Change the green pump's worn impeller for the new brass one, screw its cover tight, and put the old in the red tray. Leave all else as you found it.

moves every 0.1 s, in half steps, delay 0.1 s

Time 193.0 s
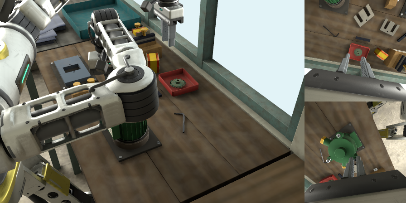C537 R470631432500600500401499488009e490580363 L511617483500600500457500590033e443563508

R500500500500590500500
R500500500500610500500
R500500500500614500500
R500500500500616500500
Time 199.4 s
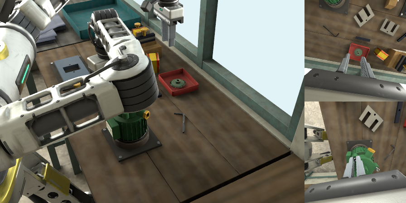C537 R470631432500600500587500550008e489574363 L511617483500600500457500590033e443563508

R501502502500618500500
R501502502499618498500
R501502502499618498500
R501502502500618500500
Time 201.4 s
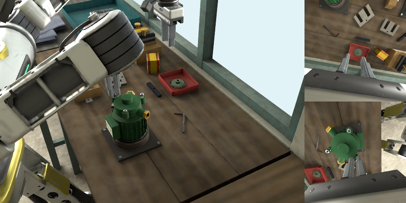C537 R470632432500600500418500443018e482556364 L511617483500600500457500590033e443563508

R500500500500382500500
R500500500500382500500
R500500500500382500500
R503500500500382500500
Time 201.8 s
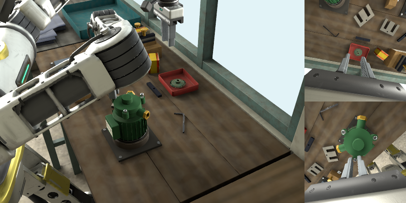C537 R470632432500600500492500400015e485563363 L511617483500600500457500590033e443563508

R500500500500382500500
R500500500500382500500
R500500500500380500500
R500500500500382500500
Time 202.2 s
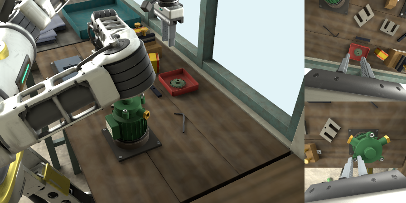C537 R470632432500600500572500431015e487568363 L511617483500600500457500590033e443563508

R500500500500382500500
R500502500500382500500
R500500500500382500500
R500500500500382500500
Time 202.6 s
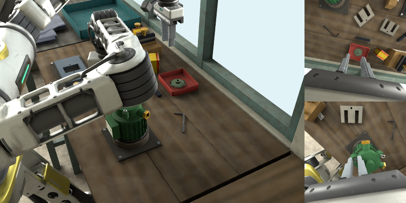C537 R470632432500600500599500512015e488572363 L511617483500600500457500590033e443563508

R500500500500382500500
R498500501500382500500
R500500500500382500500
R500500500500382500500
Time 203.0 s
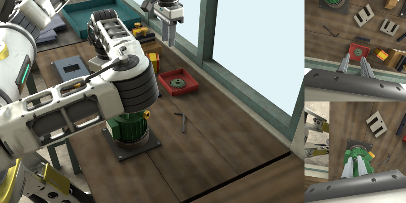C537 R470632432500600500554500584015e489575363 L511618483500600500457500590033e443563508

R500500500500382500500
R500500500500380500500
R500502500500396500485
R500502500500480500500
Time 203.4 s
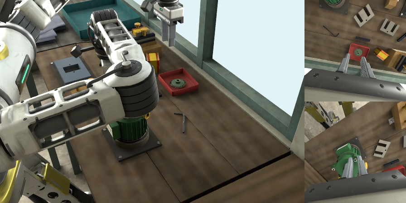C537 R470632432500600500470500595015e489578363 L511617483500600500457500590033e443563508

R500500500500568500500
R500500500500610500500
R500500500500618500500
R500500500500620500500
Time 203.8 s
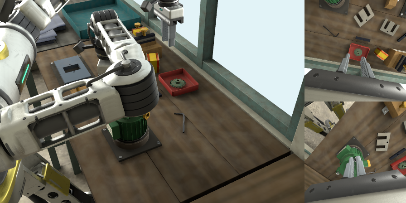C537 R470632432500600500516500599009e489577363 L511618483500600500457500590033e443563508

R500500500500618500500
R500500500500618500500
R500500500500618500500
R501500502500618500500e496478501
